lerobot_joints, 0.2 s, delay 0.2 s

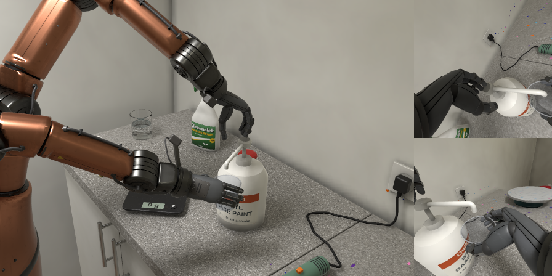R joints -59 94 6 46 15 -7 36, 332 551 1030, -28 79 -54, 94 34 1, 57, tips 13 5 104, 18 75 105, 3 75 105, -11 71 102. L joints -61 -18 -104 109 -82 39 78, 276 620 1127, 0 -1 -100, -27 -96 1, 40, tips 12 -13 105, 18 -65 105, 3 -65 105, -10 -66 102. Torso joints 216. Camera 962 20 1575, -71 54 -45, 60 80 1
{"right_j1.pos": -58.6, "right_j2.pos": 93.8, "right_j3.pos": 6.4, "right_j4.pos": 46.3, "right_j5.pos": 15.2, "right_j6.pos": -6.6, "right_j7.pos": 35.7, "right_grip.pos": 71, "right_thumb_x.pos": 13.0, "right_thumb_y.pos": 4.7, "right_thumb_z.pos": 104.4, "right_index_x.pos": 17.8, "right_index_y.pos": 74.6, "right_index_z.pos": 105.2, "right_middle_x.pos": 3.4, "right_middle_y.pos": 74.8, "right_middle_z.pos": 105.4, "right_ring_x.pos": -10.7, "right_ring_y.pos": 70.6, "right_ring_z.pos": 102.3, "left_j1.pos": -61.0, "left_j2.pos": -17.7, "left_j3.pos": -103.7, "left_j4.pos": 108.7, "left_j5.pos": -81.6, "left_j6.pos": 39.1, "left_j7.pos": 77.7, "left_grip.pos": 49, "left_thumb_x.pos": 12.4, "left_thumb_y.pos": -13.0, "left_thumb_z.pos": 104.7, "left_index_x.pos": 17.8, "left_index_y.pos": -65.3, "left_index_z.pos": 105.1, "left_middle_x.pos": 3.4, "left_middle_y.pos": -65.3, "left_middle_z.pos": 105.1, "left_ring_x.pos": -10.4, "left_ring_y.pos": -66.0, "left_ring_z.pos": 102.4, "t1.pos": 216.4}

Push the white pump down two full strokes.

{"right_j1.pos": -58.7, "right_j2.pos": 93.9, "right_j3.pos": 6.4, "right_j4.pos": 46.2, "right_j5.pos": 15.2, "right_j6.pos": -6.5, "right_j7.pos": 35.7, "right_grip.pos": 53, "right_thumb_x.pos": 13.4, "right_thumb_y.pos": 10.1, "right_thumb_z.pos": 104.4, "right_index_x.pos": 17.8, "right_index_y.pos": 70.7, "right_index_z.pos": 105.3, "right_middle_x.pos": 3.4, "right_middle_y.pos": 74.6, "right_middle_z.pos": 105.3, "right_ring_x.pos": -10.6, "right_ring_y.pos": 69.7, "right_ring_z.pos": 102.2, "left_j1.pos": -64.4, "left_j2.pos": -20.3, "left_j3.pos": -107.0, "left_j4.pos": 109.6, "left_j5.pos": -86.9, "left_j6.pos": 39.6, "left_j7.pos": 81.9, "left_grip.pos": 49, "left_thumb_x.pos": 12.8, "left_thumb_y.pos": -13.7, "left_thumb_z.pos": 104.3, "left_index_x.pos": 17.8, "left_index_y.pos": -65.5, "left_index_z.pos": 105.1, "left_middle_x.pos": 3.4, "left_middle_y.pos": -65.0, "left_middle_z.pos": 105.2, "left_ring_x.pos": -10.5, "left_ring_y.pos": -66.2, "left_ring_z.pos": 102.3, "t1.pos": 216.3}
